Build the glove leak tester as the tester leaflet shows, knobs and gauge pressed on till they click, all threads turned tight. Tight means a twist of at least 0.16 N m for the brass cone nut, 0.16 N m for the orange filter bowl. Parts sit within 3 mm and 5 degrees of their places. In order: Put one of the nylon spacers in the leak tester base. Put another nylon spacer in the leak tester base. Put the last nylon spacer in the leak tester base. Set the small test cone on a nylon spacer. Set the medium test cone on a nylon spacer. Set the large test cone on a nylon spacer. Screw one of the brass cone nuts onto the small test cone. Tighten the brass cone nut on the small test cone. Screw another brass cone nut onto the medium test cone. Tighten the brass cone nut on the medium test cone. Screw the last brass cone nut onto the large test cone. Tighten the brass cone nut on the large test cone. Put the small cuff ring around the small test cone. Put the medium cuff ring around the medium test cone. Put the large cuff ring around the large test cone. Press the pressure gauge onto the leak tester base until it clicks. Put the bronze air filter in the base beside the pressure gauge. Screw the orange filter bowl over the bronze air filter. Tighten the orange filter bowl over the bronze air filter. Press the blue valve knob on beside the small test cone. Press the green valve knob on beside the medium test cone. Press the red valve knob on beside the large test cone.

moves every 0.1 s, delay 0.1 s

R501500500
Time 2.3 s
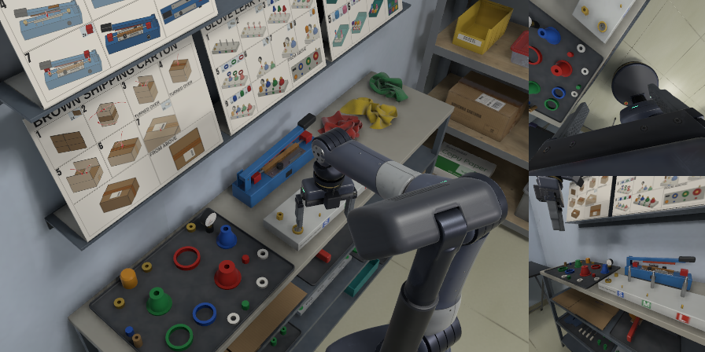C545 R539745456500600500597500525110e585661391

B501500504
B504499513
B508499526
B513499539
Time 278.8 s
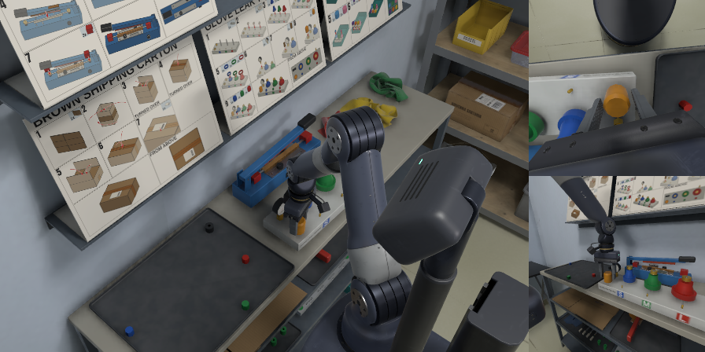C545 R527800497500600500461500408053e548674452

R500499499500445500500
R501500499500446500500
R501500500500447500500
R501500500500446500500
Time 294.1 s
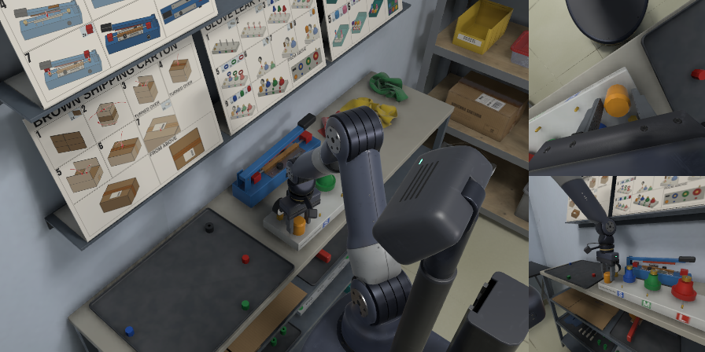C545 R528801497501600500418500442053e548674452

R501499500500474500500
R500500500500461500500
R500500500500452500500
R500499500500447500500
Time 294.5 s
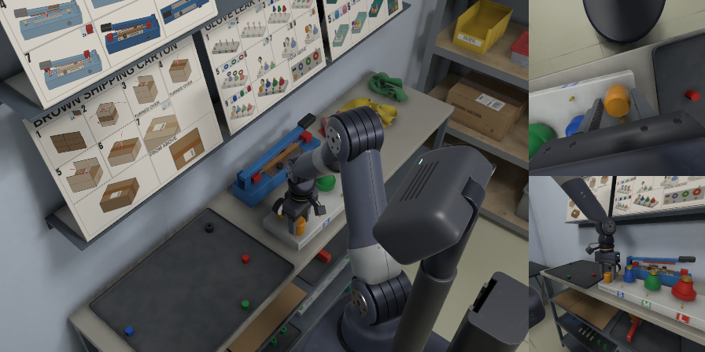C545 R528801497500600500445500416053e548674452

R501499500500445500500
R501500499500445500500
R500500499500446500500
R500499500500446501500
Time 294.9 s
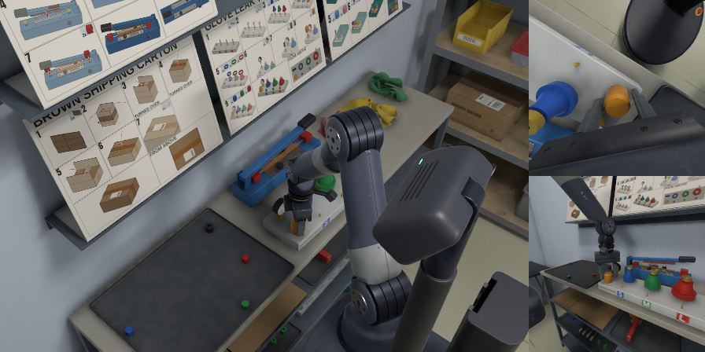C545 R528801497500600500522500403053e548674452

R500499500500447501500
R501500500500455500500
R501500500500467500500
R500500500500482500500
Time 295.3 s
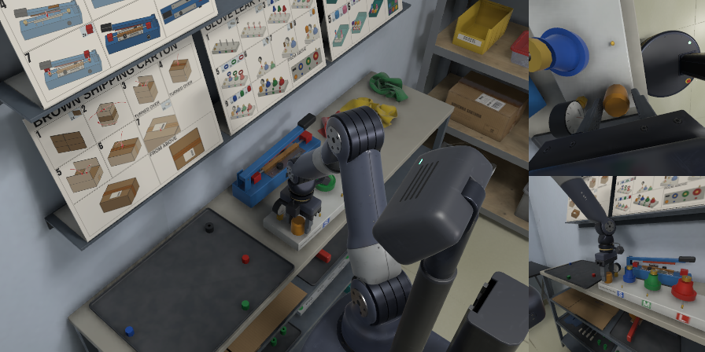C545 R528801497500600500583500445053e548674452

hold
hold
R501499500500500500477
hold
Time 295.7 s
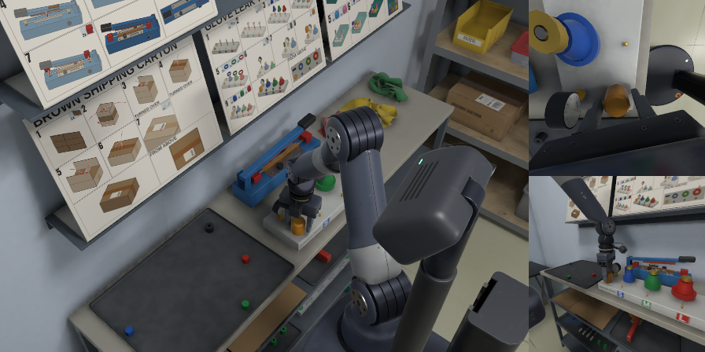C545 R527801497500600500591500459053e548674452

hold
R501500499
hold
hold
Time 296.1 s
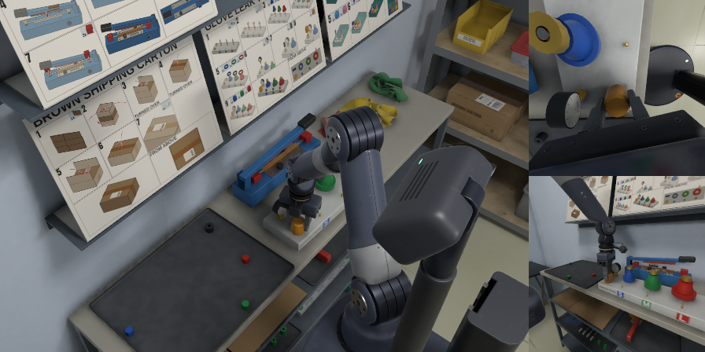C545 R527801497500600501591500459040e548674452

R501500499499514500500
R501500499499529500500
R501500499500541500500
R501500499500550500500
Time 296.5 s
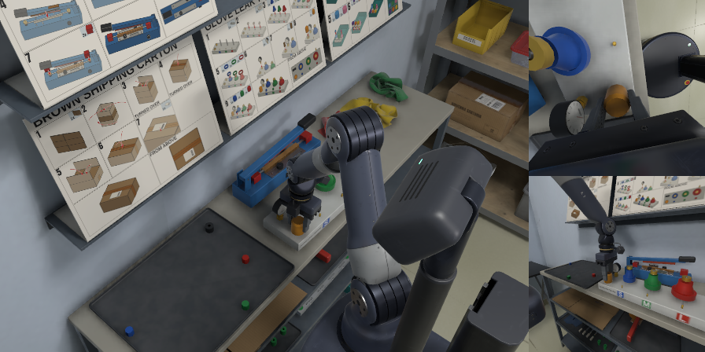C545 R528801497500600500575500434040e548674452

R501500499500554500500
R501500499500556500500
R500500499500556500500
R500500499500554500500
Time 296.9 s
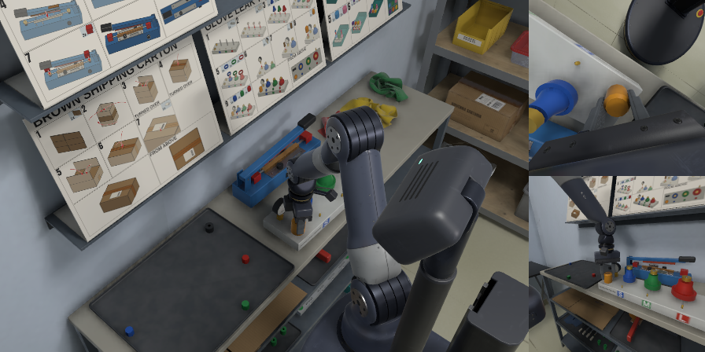C545 R528801497500600500504500400040e548674452

R500500500500545500500
R501500500500536500500
R500500500500523500500
hold
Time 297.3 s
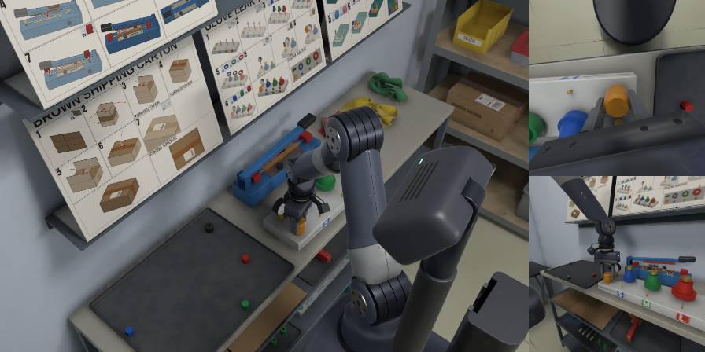C545 R528801497500600500448500414042e548674452

hold
hold
R500500500500502500512
hold
hold
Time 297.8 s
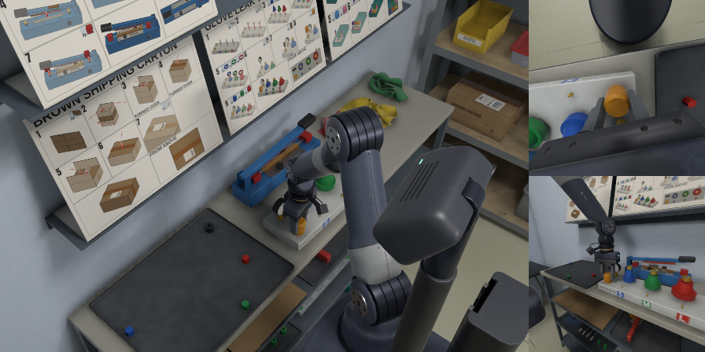C545 R528801497500600500446500416044e548674452

hold
hold
hold
R501491499
R500481498500499500500
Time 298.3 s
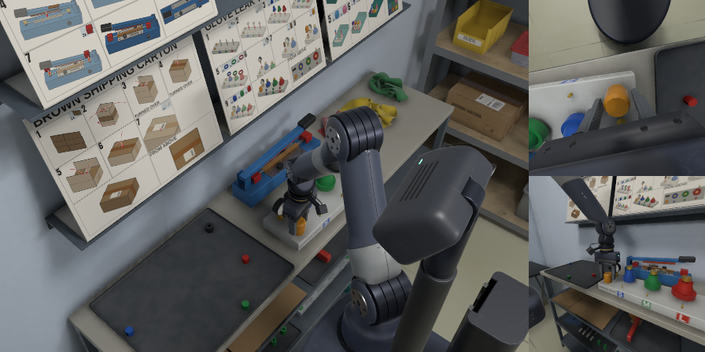C545 R527801497500600500444500417053e548674452

R495475493500494500500
R488471487500488500500
R482466481500481500500
R478463477500477500483
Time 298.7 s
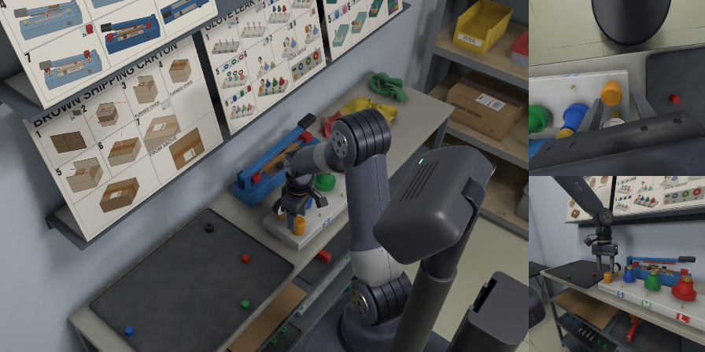C545 R525791494500600500452500412053e550669444

R473466473499473500500
R468472471499469500500
R463485470499466500500
R459496470499464501500
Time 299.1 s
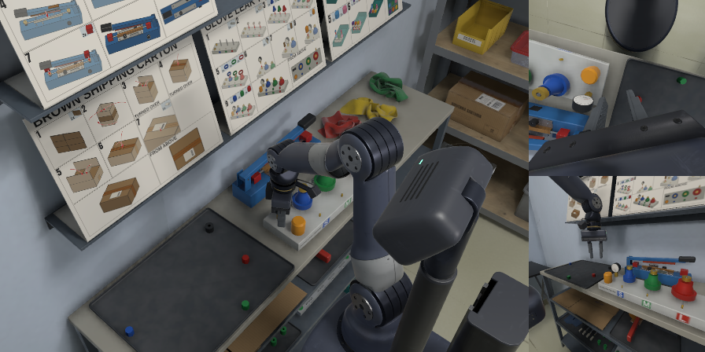C545 R513776483501600500491500400036e552665430

R458506472499465501500
R457511472500464501500
R457513472500464500500
R457514472499464500500
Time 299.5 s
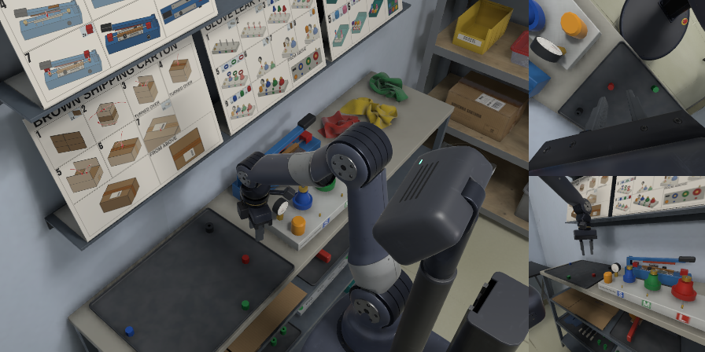C545 R495777470500600501543500410036e545666428

R457514473499465501500
R458514473499465501500
R457514472499465501500
R457513473500465501500
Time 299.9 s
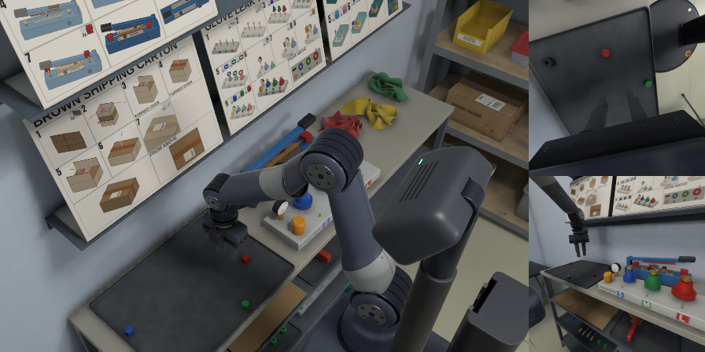C545 R476783457501600500584500445036e533670427

R458513473500465501500
R458514473499465500500
R458514473499465500500
R457514472500465501500
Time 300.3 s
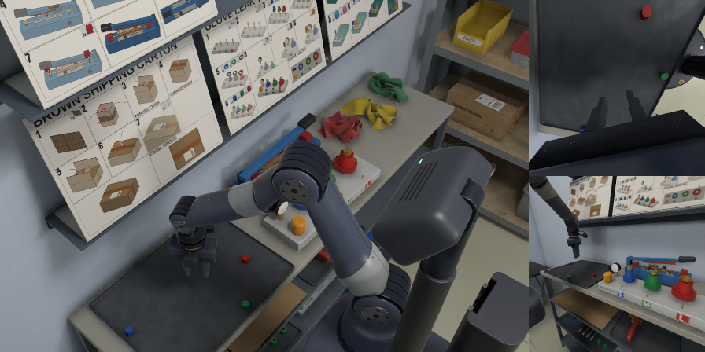C545 R457789445501600500600499495036e519676425

R458512472500465501500
R458512473499465501500
R458513474499466501500
R458513473500466501500
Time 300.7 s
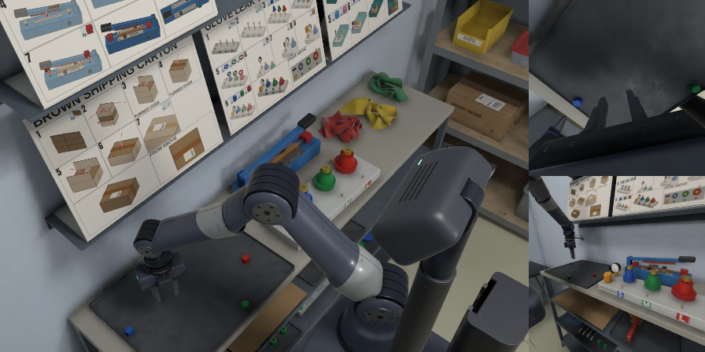C545 R441794434501600501591499542036e505686420

R461512474500467500500
R467510478499471500500
R475507484499478501500
R484504490500486501500
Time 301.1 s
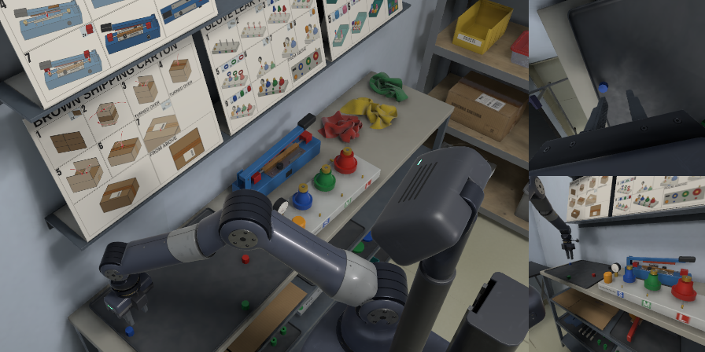C545 R421800421501600500555499583036e494699415

R493501495500494501500
hold
hold
R502499500500500500500
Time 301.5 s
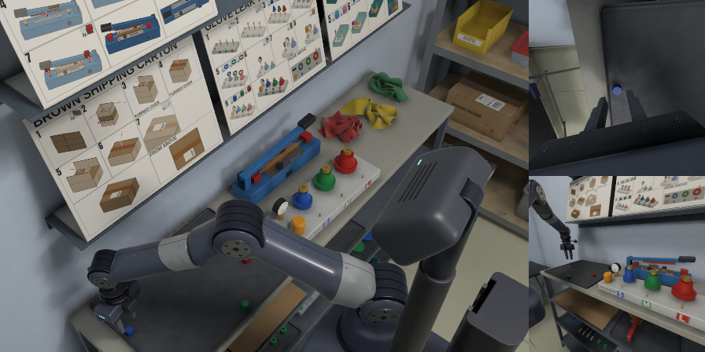C545 R417801418500600500544500590036e491703414

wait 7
R502499501
hold
hold
hold
hold
hold
hold
R501505500
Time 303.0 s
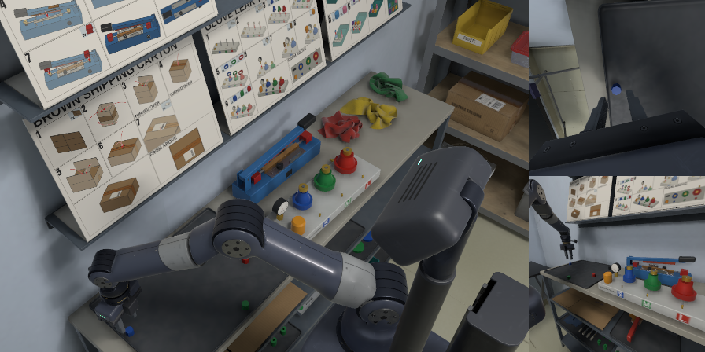C545 R417801418500600500544500590036e491703414

R501512500
R501517500
R501517500
R501515500
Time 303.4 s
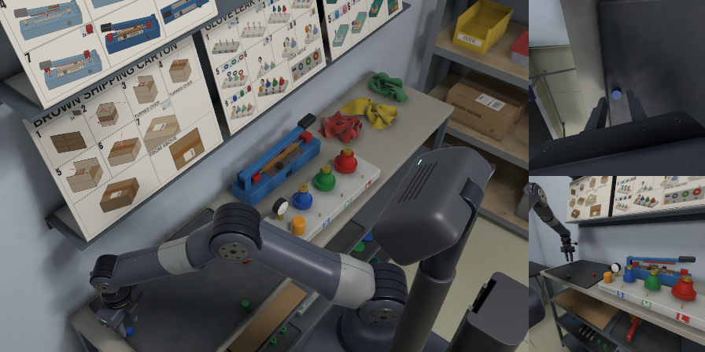C545 R417806418500600500544500590036e490705414

R501511500
R501505500
hold
hold
